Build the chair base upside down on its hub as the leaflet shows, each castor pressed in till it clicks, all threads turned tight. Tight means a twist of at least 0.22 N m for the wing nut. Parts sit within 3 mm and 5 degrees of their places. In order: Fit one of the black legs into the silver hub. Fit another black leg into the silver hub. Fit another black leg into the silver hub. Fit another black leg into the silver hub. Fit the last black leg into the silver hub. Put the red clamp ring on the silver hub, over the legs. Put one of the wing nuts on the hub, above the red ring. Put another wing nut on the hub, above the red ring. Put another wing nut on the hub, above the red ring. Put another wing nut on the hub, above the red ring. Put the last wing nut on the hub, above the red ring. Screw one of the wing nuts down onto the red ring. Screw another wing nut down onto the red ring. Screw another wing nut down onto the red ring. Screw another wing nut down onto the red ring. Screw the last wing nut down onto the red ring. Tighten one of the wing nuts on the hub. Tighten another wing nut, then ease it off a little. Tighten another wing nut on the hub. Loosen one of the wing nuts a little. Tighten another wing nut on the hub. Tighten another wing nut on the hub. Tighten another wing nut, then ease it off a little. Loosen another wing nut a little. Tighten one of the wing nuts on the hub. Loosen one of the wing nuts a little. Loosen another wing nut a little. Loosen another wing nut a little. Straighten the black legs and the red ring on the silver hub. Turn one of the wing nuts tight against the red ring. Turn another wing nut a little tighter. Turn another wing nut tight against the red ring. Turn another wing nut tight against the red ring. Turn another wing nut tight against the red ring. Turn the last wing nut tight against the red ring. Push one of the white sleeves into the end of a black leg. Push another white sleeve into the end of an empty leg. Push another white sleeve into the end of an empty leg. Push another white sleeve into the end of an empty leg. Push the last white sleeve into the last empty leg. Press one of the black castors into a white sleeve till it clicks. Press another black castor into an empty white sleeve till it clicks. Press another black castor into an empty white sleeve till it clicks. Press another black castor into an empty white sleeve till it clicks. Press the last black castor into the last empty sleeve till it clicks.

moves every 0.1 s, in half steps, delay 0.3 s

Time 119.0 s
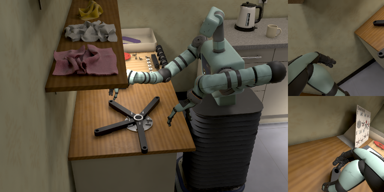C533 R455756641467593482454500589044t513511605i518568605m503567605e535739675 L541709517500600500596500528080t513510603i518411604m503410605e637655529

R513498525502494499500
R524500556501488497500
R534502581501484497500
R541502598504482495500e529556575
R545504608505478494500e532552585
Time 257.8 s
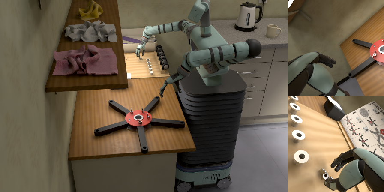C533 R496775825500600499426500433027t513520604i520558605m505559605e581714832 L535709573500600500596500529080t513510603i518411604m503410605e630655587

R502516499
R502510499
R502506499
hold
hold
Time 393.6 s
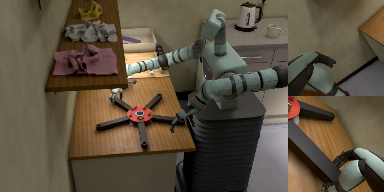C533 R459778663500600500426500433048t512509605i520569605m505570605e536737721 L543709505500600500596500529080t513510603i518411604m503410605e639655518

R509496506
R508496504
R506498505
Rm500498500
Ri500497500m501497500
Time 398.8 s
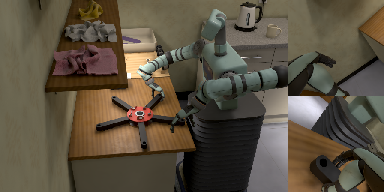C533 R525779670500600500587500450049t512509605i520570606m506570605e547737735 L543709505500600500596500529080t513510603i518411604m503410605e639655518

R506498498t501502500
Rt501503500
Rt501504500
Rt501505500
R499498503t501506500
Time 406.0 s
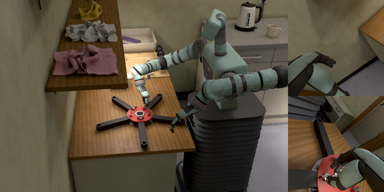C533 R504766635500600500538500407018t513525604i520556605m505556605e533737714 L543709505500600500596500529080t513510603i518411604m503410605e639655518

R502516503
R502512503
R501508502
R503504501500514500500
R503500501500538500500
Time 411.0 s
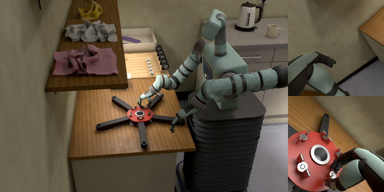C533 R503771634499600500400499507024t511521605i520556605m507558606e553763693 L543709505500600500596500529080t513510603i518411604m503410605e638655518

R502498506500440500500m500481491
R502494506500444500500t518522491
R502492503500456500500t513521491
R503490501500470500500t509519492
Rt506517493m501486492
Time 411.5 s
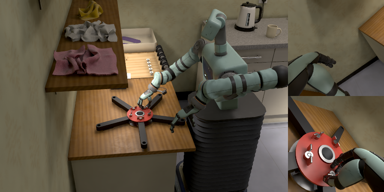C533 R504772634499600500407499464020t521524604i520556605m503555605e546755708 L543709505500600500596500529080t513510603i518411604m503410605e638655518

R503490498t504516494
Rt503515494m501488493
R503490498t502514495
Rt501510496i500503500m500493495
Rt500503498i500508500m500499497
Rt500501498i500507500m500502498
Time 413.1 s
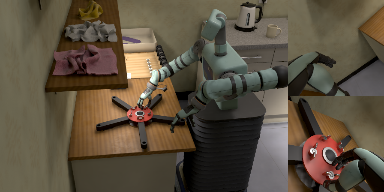C533 R504770634499600500415500447036t514516604i520565605m505564605e544751714 L543709505500600500596500529080t513510603i518411604m503410605e639655518

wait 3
R501490502
R501482502
R501476502
R501476502
R501484502
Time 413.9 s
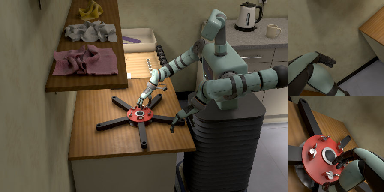C533 R504770634499600500415500447043t513511605i520567605m505567605e544751714 L543709505500600500596500529080t513510603i518411604m503410605e639655518

hold
hold
hold
Re486480512
R503496501e464442529
Re452414536
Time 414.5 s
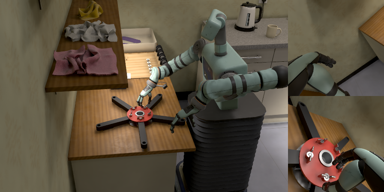C533 R504766634499600500415500447043t513511605i520567605m505567605e542749714 L543709505500600500596500529080t513510603i518411604m503410605e639655518

Re453404530
Re457404522
Re462404512
Re466406504
Re480434499
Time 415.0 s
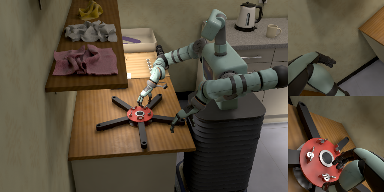C533 R504766634499600501415499447043t512511605i520567605m505567605e533733720 L543709505500600500596500529080t513510603i518411604m503410605e639655518

hold
hold
R502498503
hold
R501494502
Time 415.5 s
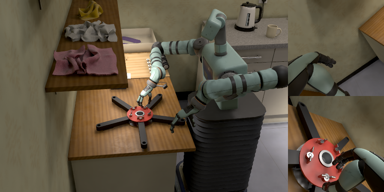C533 R504766634499600500415500447043t512511605i520567605m505567605e526714721 L543709505500600500596500529080t513510603i518411604m503410605e639655518

R501482502
R501474502
R503482501
hold
hold
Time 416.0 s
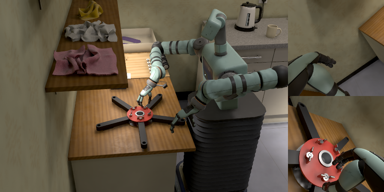C533 R504764634499600500415500447043t512511605i520567605m505567605e526713722 L543709505500600500596500529080t513510603i518411604m503410605e639655518

hold
B500503500
R501496502 B500513500
R502496499 B501526499
B501537499
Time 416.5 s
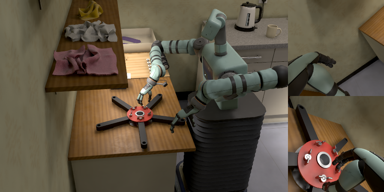C533 R504763634499600500415500447043t512511605i520567605m505567605e526712722 L543709505500600500596500529080t513510603i518411604m503410605e639655518

B501547499
B501554499
B501559499
B501562499
B501561499
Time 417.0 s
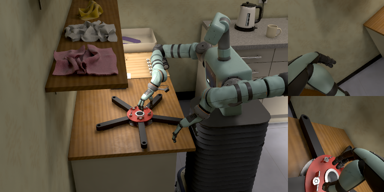C533 R506762616500600500415500447043t512511605i520567605m505567605e528712705 L544709486500600500596500529080t513510603i518411604m503410605e640655502

B501557500
B501552500
B501544499
B501533499
B501520500
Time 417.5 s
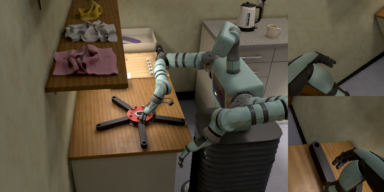C533 R509762582499600501415500447043t512511605i520567605m505567605e531712673 L548709453500600500596500529080t513510603i518411604m503410605e643655469

B500508500
hold
hold
hold
hold
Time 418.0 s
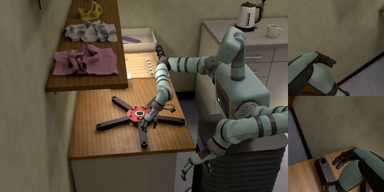C533 R510762570499600500415500447043t512511605i520567605m505567605e533712658 L548709440500600500596500528080t513510603i518411604m503410605e644655453

R496496512500514500500t500504500i500497500m500498500
R491496533500530500500t500506500i500491500m500492500
R487498552500544500500i500489500m500489500
R482498566500556500500t500505500i500494500m500495500
R478496571500566500500t500504500i500496500m500496500
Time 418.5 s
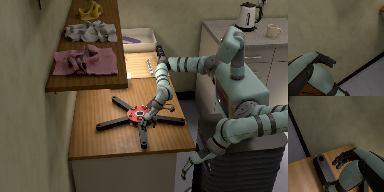C533 R509762573500600500411500454040t513513605i520566606m505566605e533712659 L548709440500600500596500529080t513510603i518411604m503410605e644655453

R476496575501570502500t500504500
R475496577501572502500t500501500m500499500
R477498576503572501500t500505499i500497499m500498499
R480500570502564499500t500502500i500500499m500499500
R483504560500554500500t500504500i500499500m500499500
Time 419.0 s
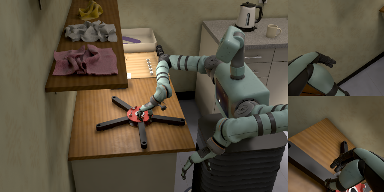C533 R503762592500600500401500511024t513520605i520556606m505557605e535710663 L548709441500600500596500528080t513510603i518411604m503410605e644655453

R488512542501540502500t500500501i500502500
R492518527503524501500
R497514514502512499500t500499500i500501500
Rm500501500
hold
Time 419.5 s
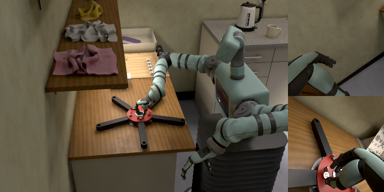C533 R498764606500600500417500556020t513523605i520555605m505556605e536706665 L548709441500600500596500528080t513510603i518411604m503410605e644655453

hold
R501504502
R501512502
R502516503498498501500
R502514503
R502510503
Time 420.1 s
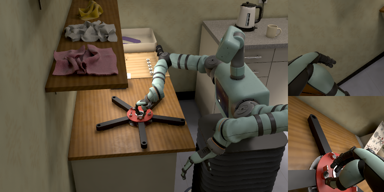C533 R498766608500600501420500560022t513522605i520556605m505557605e536707664 L548709441500600500596500528080t513510603i518411604m503410605e644655453

R501506502501496502500
R501502502501478502500
R501500502500458500500
R501498504500446500500
R502498506498440501500e533486545
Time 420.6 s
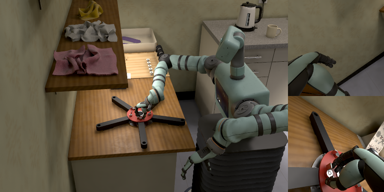C533 R498771608500600500419499558022t513522605i520556605m505557605e536710665 L548709441500600500596500528080t513510603i518411604m503410605e644655453

R501498504498436501500
R499498503499436498500t495502499i501498500
R499498498499436498500t494502499
R499498496500436500500t489502499
R501498494500446500500t490506499m500499500
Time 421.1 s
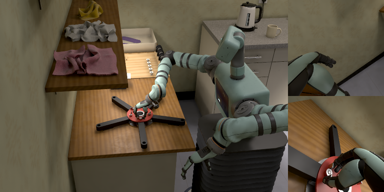C533 R497771609499600500401499512024t520521605i519558605m505557605e544708676 L548709441500600500596500528080t513510603i518411604m503410605e644655453

R503496493500462500500t492511498i502496499m500497499
R504496495500478500500t493515497i501495499m500495499
R504498495499494498500t495513497m500496499
R505498497499520498500t494509498i501496499m500499500
R505498497500540500500t493500500i501499500m500504501
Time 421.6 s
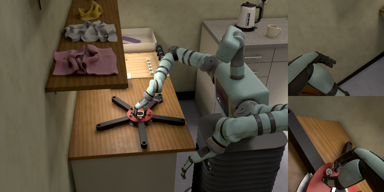C533 R497771609499600501407499463023t520521605i518557605m505556605e550704682 L548709441500600500596500528080t513510603i518411604m503410605e644655453

R505494497500540500500t493493500i502504500m500509501
R503492498500532500500t495492500
R502494499500518500500t496492500i502504500
Rt498496500
Rt500499500
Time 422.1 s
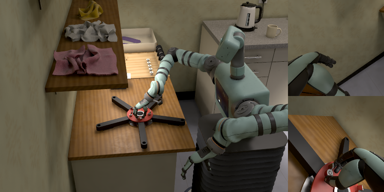C533 R497771609500600500402500482022t516523604i519558605m505556605e548706680 L548709441500600500596500529080t513510603i518411604m503410605e644655453

hold
R501494502t501498500i500503500m500503500
R503482501t500492500i500508500m500509500
R502470499e497478499
R503466493
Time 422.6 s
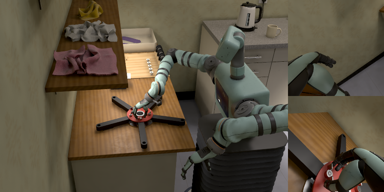C533 R497770609500600500401500490033t513517604i521562605m505561605e547707679 L548709441500600500596500528080t513510603i518411604m503410605e644655453

R505466479
R507476454
R508486427
R511494403
R512496390
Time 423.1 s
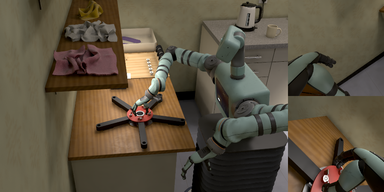C533 R498764606499600500401499490048t512509604i521570605m505570605e546703678 L548709441500600500596500528080t513510603i518411604m503410605e644655453

R512496394e447516405
R514500408e459510412
R512512429
R508526448
R504538471
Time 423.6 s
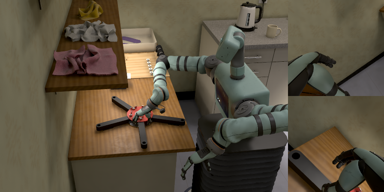C533 R500763578500600501401500490049t512509604i521570605m505570605e532708657 L548709441500600500596500529080t513510603i518411604m503410605e644655453

R504540488
R503522498
L502496503
R501498502
hold
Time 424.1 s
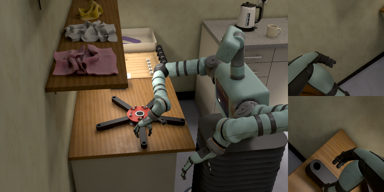C533 R502771567500600501401500490049t512509604i521570605m505570605e528715644 L548709441500600500596500528080t513510603i518411604m503410605e644655453

R501500502
R501508502500502500500
R501518502
R501522502
R502520503
R504514502
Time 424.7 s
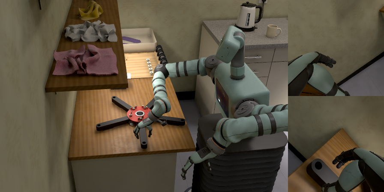C533 R501773567500600500400500490049t512509604i521570605m505570605e528716643 L548709441500600500596500528080t513510603i518411604m503410605e644655453

R501510502
R496504501
R490500500
R488498501
R491498501
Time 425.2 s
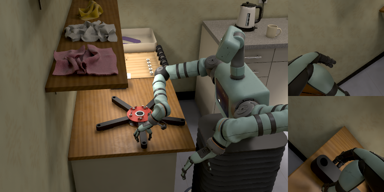C533 R501778567500600500400500490049t512509604i521570605m505570605e529720643 L548709441500600500596500528080t513510603i518411604m503410605e644655453

R494498502
R494496502
hold
Rt501504500
hold
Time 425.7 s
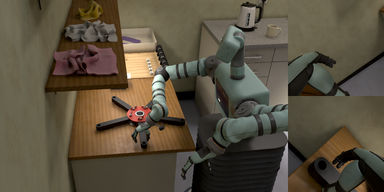C533 R499779567500600500400500490051t512507604i521570605m505570605e529720642 L548709441500600500596500528080t513510603i518411604m503410605e644655453

Rt501505500
R507498503t500505501
R509498503t500506501
R507496503
Rt500503500
hold
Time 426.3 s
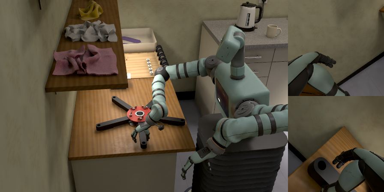C533 R499779567500600500400500490050t513508604i521570605m505570605e529720642 L548709441500600500596500528080t513510603i518411604m503410605e644655453

hold
R503484501t500501499
R503468501
R501454502500502500500t500500499
R498444504499504498500t500499500e491464504
R483446514497512499500t500498500e493462507
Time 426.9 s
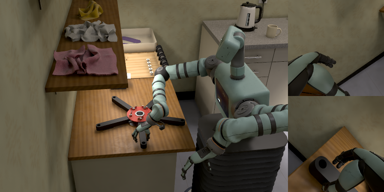C533 R499777567500600500400500490047t513511605i521570605m505570605e529719643 L548709441500600500596500528080t513510603i518411604m503410605e644655453

R465452527493524500500
R444466538488538501500
R426484551487550502500t500499500
R414492559483558504500
R406496564483564507500
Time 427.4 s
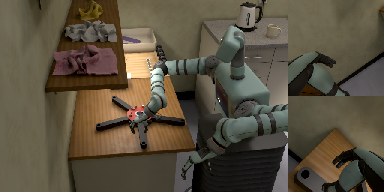C533 R495764569500600497400500501048t513510604i521570605m505570605e527711645 L548709441500600500596500528080t513510603i518411604m503410605e644655453

R404498566485566510500
R406498564486568512500
R408498561487566513500
R415502556489560515500
R429516549491550516500
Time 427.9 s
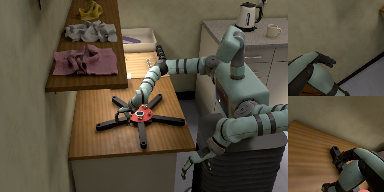C533 R470763585491598485416501554048t513509604i521570605m505570605e528711646 L548709441500600500596500529080t513510603i518411604m503410605e644655453

R446530537495540513500
R468538524498524508500
R486536512501512504500
R498522504
hold
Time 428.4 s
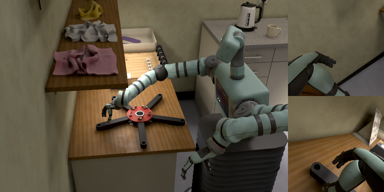C533 R448766599472595485455501589048t513509604i521570605m505570605e526714635 L548709441500600500596500529080t513510603i518411604m503410605e644655453

hold
R502498503
R501500502
R501508502
R501516502499500503500
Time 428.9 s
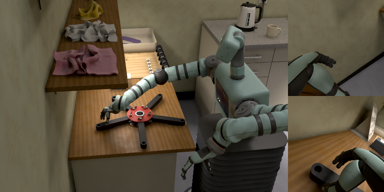C533 R446772600469594486459500591048t513509604i521570605m505570605e526717631 L548709441500600500596500528080t513510603i518411604m503410605e644655453

R501520502e500506493
R501520502
R501514502
R502508503
R498504508
